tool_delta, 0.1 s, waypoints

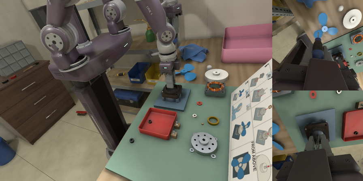R 68 389 552, 0 100 1, -46 0 -89, 24. L 145 241 808, 0 100 0, 41 0 -91, 29. Base. Camera 497, -14 57 81, 97 24 0

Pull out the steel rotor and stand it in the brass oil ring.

R499501505500501500500 L499500500501500501471 B500500500
